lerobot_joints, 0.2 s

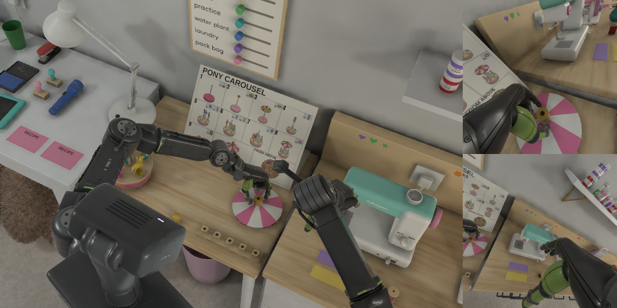R joints 109 38 -74 106 -102 98 -115, 484 -130 360, 0 0 -100, 100 0 0, 96, tips 15 -12 123, 21 106 124, 4 106 125, -13 107 122, -28 104 102. L joints 82 39 -110 75 109 -25 8, 584 145 8, -14 -33 -93, -92 39 0, 25, tips 15 -19 124, 15 -75 126, 6 -43 74, -10 -40 66, -21 -39 60. Torso joints 355. Base. Camera -112 -392 1329, 45 43 -78, 72 -70 3
{"right_j1.pos": 109.1, "right_j2.pos": 38.2, "right_j3.pos": -74.4, "right_j4.pos": 105.7, "right_j5.pos": -102.4, "right_j6.pos": 97.8, "right_j7.pos": -115.2, "right_grip.pos": 100, "right_thumb_x.pos": 15.0, "right_thumb_y.pos": -12.0, "right_thumb_z.pos": 123.1, "right_index_x.pos": 21.1, "right_index_y.pos": 105.6, "right_index_z.pos": 124.2, "right_middle_x.pos": 4.0, "right_middle_y.pos": 106.3, "right_middle_z.pos": 125.3, "right_ring_x.pos": -12.5, "right_ring_y.pos": 106.7, "right_ring_z.pos": 121.6, "right_little_x.pos": -28.1, "right_little_y.pos": 104.4, "right_little_z.pos": 102.2, "left_j1.pos": 82.4, "left_j2.pos": 39.3, "left_j3.pos": -109.8, "left_j4.pos": 75.2, "left_j5.pos": 108.5, "left_j6.pos": -24.6, "left_j7.pos": 7.6, "left_grip.pos": 26, "left_thumb_x.pos": 15.2, "left_thumb_y.pos": -19.2, "left_thumb_z.pos": 124.2, "left_index_x.pos": 14.9, "left_index_y.pos": -74.6, "left_index_z.pos": 125.6, "left_middle_x.pos": 6.2, "left_middle_y.pos": -43.3, "left_middle_z.pos": 73.7, "left_ring_x.pos": -10.2, "left_ring_y.pos": -40.1, "left_ring_z.pos": 66.3, "left_little_x.pos": -21.2, "left_little_y.pos": -38.7, "left_little_z.pos": 59.9, "t1.pos": 354.6, "forward.pos": 0.0, "left.pos": 0.0, "turn_left.pos": 0.0}

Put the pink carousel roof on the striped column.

{"right_j1.pos": 109.1, "right_j2.pos": 38.1, "right_j3.pos": -74.4, "right_j4.pos": 105.7, "right_j5.pos": -102.4, "right_j6.pos": 97.9, "right_j7.pos": -115.2, "right_grip.pos": 100, "right_thumb_x.pos": 14.9, "right_thumb_y.pos": -12.0, "right_thumb_z.pos": 123.1, "right_index_x.pos": 21.1, "right_index_y.pos": 105.6, "right_index_z.pos": 124.3, "right_middle_x.pos": 3.9, "right_middle_y.pos": 106.3, "right_middle_z.pos": 125.3, "right_ring_x.pos": -12.6, "right_ring_y.pos": 106.7, "right_ring_z.pos": 121.6, "right_little_x.pos": -28.2, "right_little_y.pos": 104.3, "right_little_z.pos": 102.2, "left_j1.pos": 82.5, "left_j2.pos": 39.5, "left_j3.pos": -109.8, "left_j4.pos": 75.5, "left_j5.pos": 108.5, "left_j6.pos": -24.6, "left_j7.pos": 7.6, "left_grip.pos": 26, "left_thumb_x.pos": 15.3, "left_thumb_y.pos": -19.0, "left_thumb_z.pos": 124.2, "left_index_x.pos": 14.7, "left_index_y.pos": -74.9, "left_index_z.pos": 125.6, "left_middle_x.pos": 6.2, "left_middle_y.pos": -43.4, "left_middle_z.pos": 73.7, "left_ring_x.pos": -10.2, "left_ring_y.pos": -40.2, "left_ring_z.pos": 65.9, "left_little_x.pos": -20.8, "left_little_y.pos": -38.6, "left_little_z.pos": 60.0, "t1.pos": 354.6, "forward.pos": 0.0, "left.pos": -0.1, "turn_left.pos": 0.0}
